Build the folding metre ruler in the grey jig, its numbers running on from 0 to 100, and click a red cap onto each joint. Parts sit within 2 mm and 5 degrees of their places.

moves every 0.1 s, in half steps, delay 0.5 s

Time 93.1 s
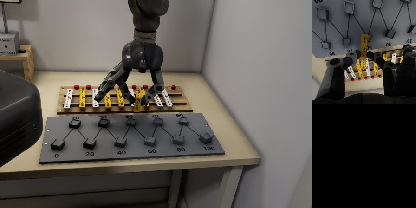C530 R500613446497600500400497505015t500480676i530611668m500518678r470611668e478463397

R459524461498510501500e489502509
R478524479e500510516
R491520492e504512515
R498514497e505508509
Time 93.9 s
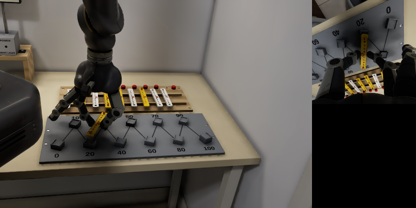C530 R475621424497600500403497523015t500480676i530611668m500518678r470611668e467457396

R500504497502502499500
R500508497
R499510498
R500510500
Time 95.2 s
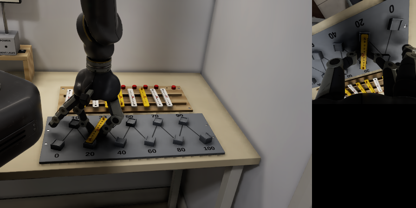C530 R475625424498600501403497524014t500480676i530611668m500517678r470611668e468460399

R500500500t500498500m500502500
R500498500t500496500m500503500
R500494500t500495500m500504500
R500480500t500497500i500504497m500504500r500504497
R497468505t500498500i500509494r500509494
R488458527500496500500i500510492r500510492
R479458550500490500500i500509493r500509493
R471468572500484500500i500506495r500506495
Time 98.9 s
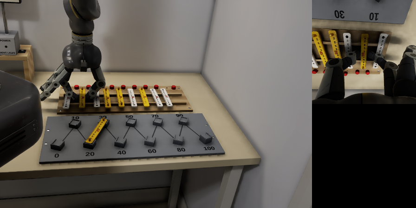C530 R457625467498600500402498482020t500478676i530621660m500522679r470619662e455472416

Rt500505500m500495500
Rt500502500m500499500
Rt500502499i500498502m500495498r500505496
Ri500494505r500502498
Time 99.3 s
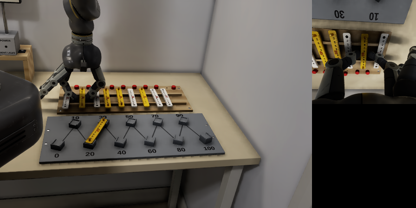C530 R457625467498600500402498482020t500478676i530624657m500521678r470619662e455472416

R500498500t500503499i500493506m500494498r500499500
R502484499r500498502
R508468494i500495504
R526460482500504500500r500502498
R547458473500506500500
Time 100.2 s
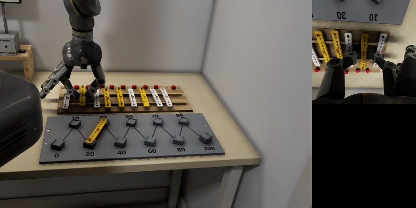C530 R458622466498600500402498482014t500480676i530617663m500517678r470616665e456469414

R584496448500516500500i500497502
R584498448500516500500e537494473
R581502448500518500500e534498475
R581506448499518498500
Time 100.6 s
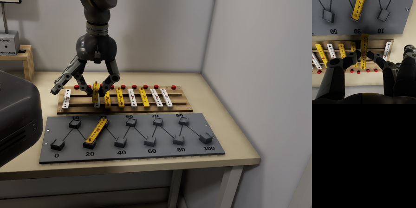C530 R473614457497600500400497491014t500480676i530613666m500517678r470613667e464462403

R581510448497518500500
R581514451500518500500
R567520459500518500500
R549524469500514500500
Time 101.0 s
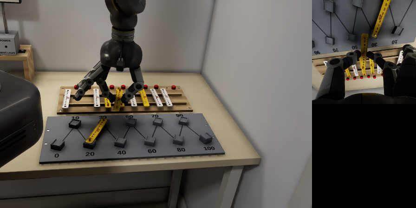C530 R489613447497600500400497502014t500480676i530611667m500517678r470616665e471460398

R528526480499508498500
R514522492
R503514500
R500506500
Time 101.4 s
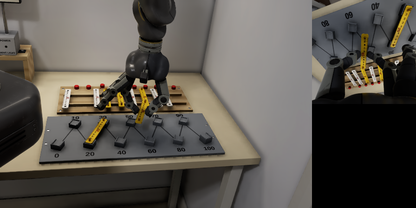C530 R509616434497600501402497518014t500480676i530610668m500517678r470616665e483463392

hold
hold
hold
R500504500
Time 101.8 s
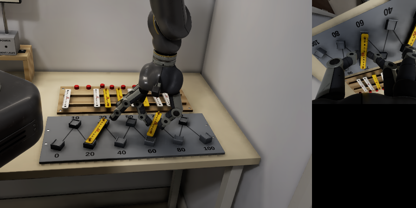C530 R515621431497600500403497523014t500480676i530610668m500517678r470616665e487466393

R499508498503500500500
R499510498
R500510500
R500510500
R500508500
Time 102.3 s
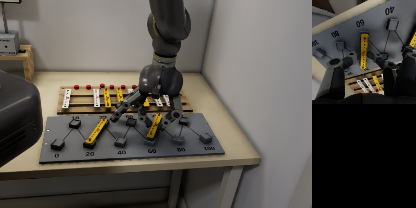C530 R515622431498600500403498523014t500480676i530610668m500517678r470616665e487466393

R500506500
R500504500
hold
hold
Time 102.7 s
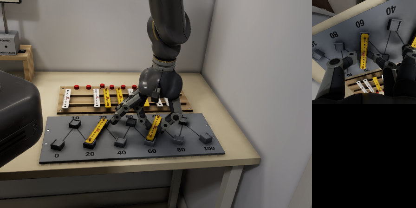C530 R515624430497600501403497523014t500480676i530610668m500517678r470616665e488467393

R500500500t500502500m500498500
Rt500499500m500499500
R500500500t500498500m500501500
Rt500497500m500503500
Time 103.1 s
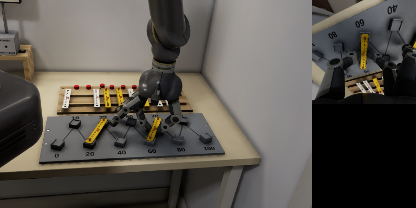C530 R515625431497600501403497523016t500479676i530610668m500518678r470616665e488468393

R500498500t500496500m500504500
R500494500i500501499m500504500
R498480501i500507495r500504496
R495464507i500511492m500502500r500506495
R483456527500496500500i500511492r500505496
R467460549498490501500i500507494r500508493
R454470570498484501500i500504497r500505495e458492528
R447480581500480500500i500502498r500504496e460502537
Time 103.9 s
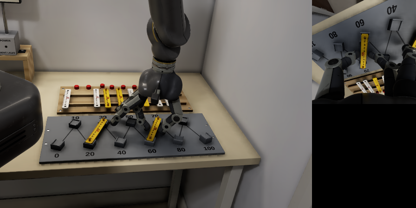C530 R515624431497600501403497523023t500475676i530611668m500522678r470616665e488468393

R442490585500478500500r500505496
R442498585500476500500r500505496
R443504586500476500500
R445506585500476500500
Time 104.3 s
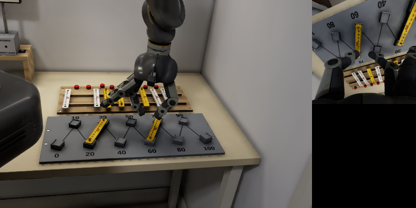C530 R510615438497600501402497518025t500475676i530622659m500523678r470621660e483463392

R454512570500478500500
R464516554502480499500
R478520533502486499500
R488520514
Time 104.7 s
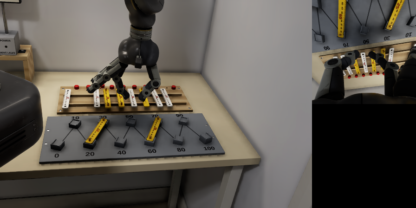C530 R495613460497600500400497498025t500475676i530625657m500523678r470624657e474466403

R498514504
R501508502501500502500
hold
hold
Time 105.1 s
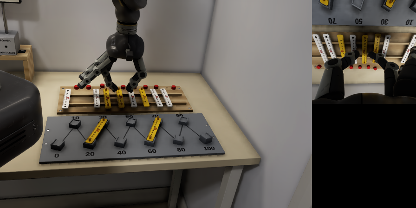C530 R487616471497600500401497484025t500475676i530625657m500523678r470623658e472471409

hold
R500506500t500501500m500498500
R498512501500498500500t500504499i500498502m500494498r500500499
R498518501t500501500i500499500m500499500r500501499
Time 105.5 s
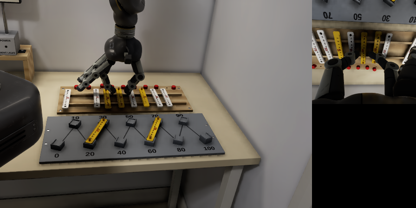C530 R487619473497600500402497483025t500475676i530625657m500523678r470623658e472474412

R499520498t500501500i500499500m500499500r500503497
R500520497i500501499m500501501r500503497
R500518500r500504496
R500512500
R500506500r500503497
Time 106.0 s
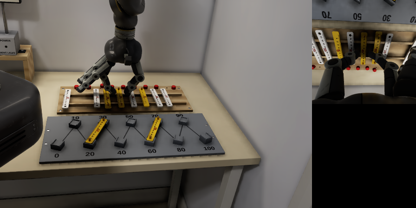C530 R487620473497600500402497482022t500476676i530625657m500521678r470623659e472475412

hold
hold
Rt500505500m500494500r500505496
hold
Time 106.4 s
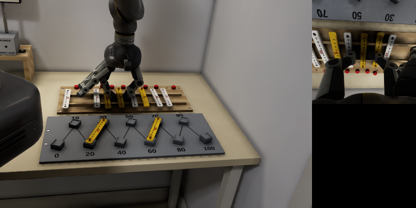C530 R487625473497600500402497482021t500477676i530625657m500521678r470621660e473478414

R499504498500500500500t500505500m500494500
Rt500501500m500497499
Rt500502499i500495504m500494497r500497502
Ri500493506r500495505
R499494498t500504499i500493506m500494498r500493506
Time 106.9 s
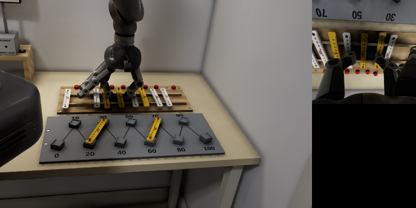C530 R487625473497600500402497482019t500478676i530625657m500520678r470621661e473478414

R499478496i500493506r500492506
R502460483500502500500i500493505r500495504
R507452461500506500500i500496503r500496503
R511456437500512500500i500498501r500496503
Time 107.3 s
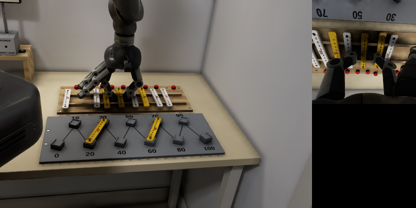C530 R487625473498600500402498482014t500479676i530622659m500517678r470622659e473478414

R516468418500520500500i500498501r500497502
R518482407498524501500e498456456
R519494403498524501500
R520502403498526501500r500499501
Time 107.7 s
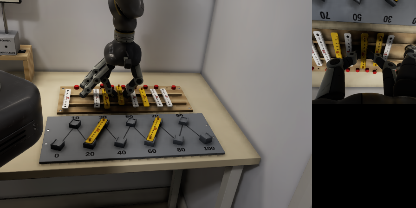C530 R487621471498600500402498483014t500480676i530615665m500517678r470615665e472474411

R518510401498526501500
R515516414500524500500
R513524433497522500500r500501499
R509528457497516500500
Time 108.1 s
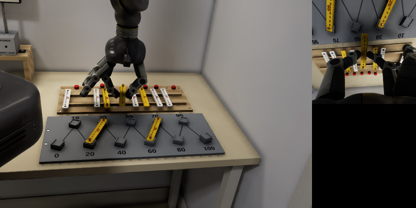C530 R490613451498600501400498498014t500480676i530611667m500517678r470612667e472461399

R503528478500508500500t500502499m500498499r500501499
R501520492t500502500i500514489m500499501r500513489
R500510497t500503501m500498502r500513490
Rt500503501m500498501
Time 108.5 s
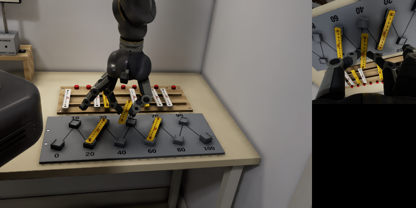C530 R494616432498600501402497518009t500481676i530611668m500514677r470611668e475458393

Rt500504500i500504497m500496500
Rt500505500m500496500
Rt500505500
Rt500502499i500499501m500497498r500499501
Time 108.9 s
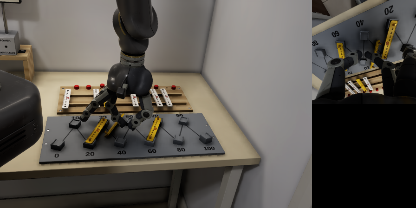C530 R495621427498600501403497523004t500484675i530618662m500511677r470618662e478461394

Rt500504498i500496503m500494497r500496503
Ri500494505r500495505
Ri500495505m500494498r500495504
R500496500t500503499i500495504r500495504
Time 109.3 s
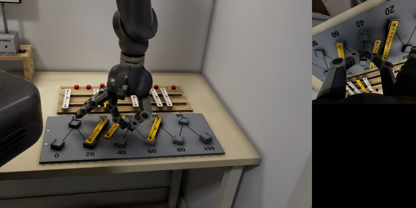C530 R495621427498600501403497523000t500487676i530625656m500509678r470625657e478461394

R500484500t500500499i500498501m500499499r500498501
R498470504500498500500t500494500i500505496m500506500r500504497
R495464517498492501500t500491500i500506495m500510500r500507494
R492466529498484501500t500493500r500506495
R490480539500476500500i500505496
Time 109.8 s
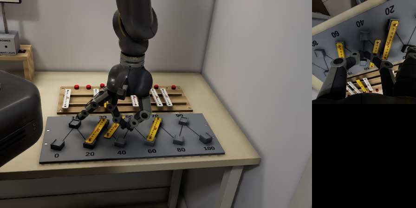C530 R495621427498600501403498523000t500489676i530620661m500508678r470619662e478461394

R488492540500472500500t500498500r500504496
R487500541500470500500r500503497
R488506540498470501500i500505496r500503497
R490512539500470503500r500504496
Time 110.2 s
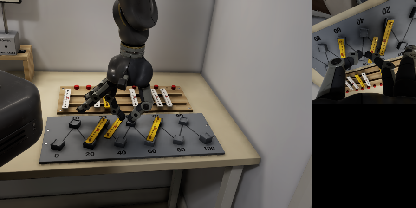C530 R494614431497600501401497517011t500482676i530618663m500516678r470622660e474457391

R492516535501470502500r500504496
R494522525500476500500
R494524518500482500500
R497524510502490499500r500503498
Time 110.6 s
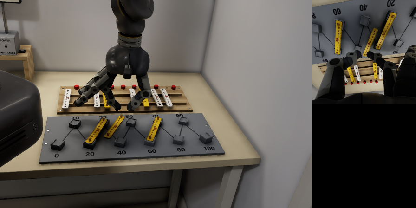C530 R491613439497600499400497494015t500480676i530622659m500518678r470622659e474459394

R500522503502496499500
R500514500
hold
R500502500
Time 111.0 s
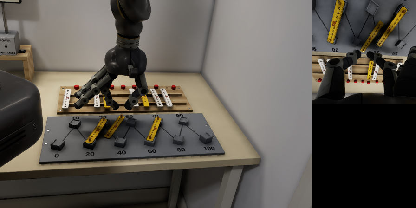C530 R490617445496600498403496477015t500480676i530625657m500518678r470622659e476463397

hold
hold
hold
R500504500
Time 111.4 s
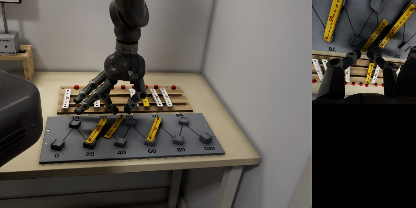C530 R490621446497600499404497473015t500480676i530625657m500518678r470624657e477466400

R500510500
R500510500
R500508500
R500506500
R500504500
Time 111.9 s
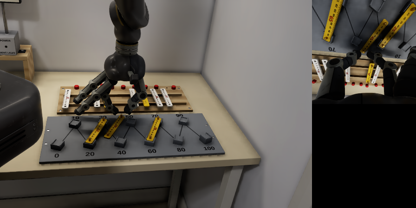C530 R490621446497600499404497474015t500480676i530625657m500518678r470625657e478466401

hold
hold
Rt500504500m500496500
Rm500495500
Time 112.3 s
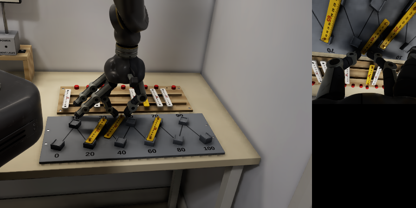C530 R490624446497600499404497474015t500480676i530625657m500518678r470625657e478467402

Rt500504500m500495500
Rt500504500m500495500
Rt500504500m500495500
Rt500504500m500495500
R498500501t500504500m500496500
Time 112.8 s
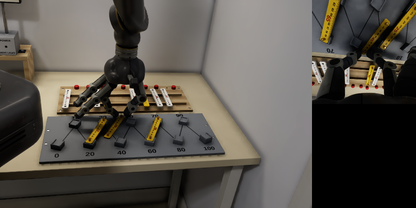C530 R490624446497600499404497474012t500481676i530625657m500516678r470625657e478468402

R499500506501496502500t500501500m500498499
R499500511501492502500t500503499i500497502m500494497r500497503
R499502518500486500500t500503498i500494505m500493497r500493506
R497502525500482500500t500504498i500493506r500493506
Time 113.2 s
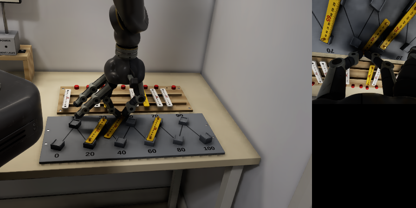C530 R490624446497600499404497474000t500486676i530625657m500510678r470625657e478468402

R495500529500478500500i500492506r500492506
R497500531500478500500i500492506r500492506
R496502527500480500500i500492506r500492505
R497502522500482500500i500492505r500493505
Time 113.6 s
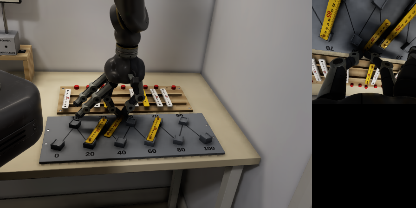C530 R490624448496600499405496469000t500487676i530622659m500508678r470623658e479468402

R498500517500486500500i500495503r500494503
R498498514500492500500i500497502r500496503
R498498507500496500500i500498501
Rr500499501
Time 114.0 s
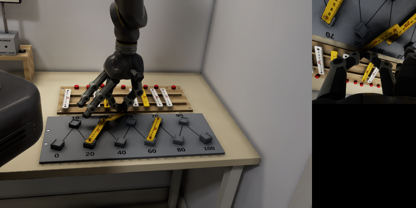C530 R489624454497600499411496454000t500488675i530613666m500506677r470613666e479471404

R502500499m500495498r500499500
hold
hold
Rt500502500i500502499m500496499r500502499
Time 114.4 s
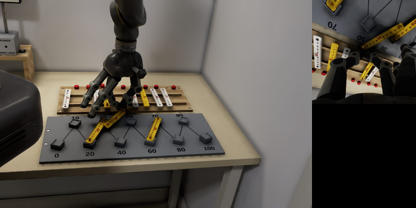C530 R488624458497600498416496446000t500488675i530607670m500507678r470607671e480473405

R500492500t500501500i500504498m500498499r500504498e490494500
R500480500t500495500i500510494m500505499r500510494
R498470501t500489500i500515489m500513500r500515489
R500468500t500487500i500514489m500515500r500514489
R502476499
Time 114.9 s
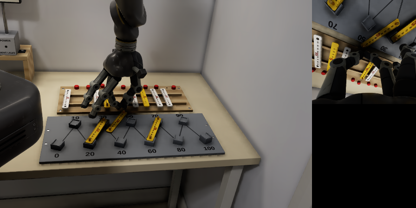C530 R489624458497600498416496446000t500488675i530605671m500507678r470605671e480472405

R500484500i500505496
R499490498t500498500
Rr500501499
hold
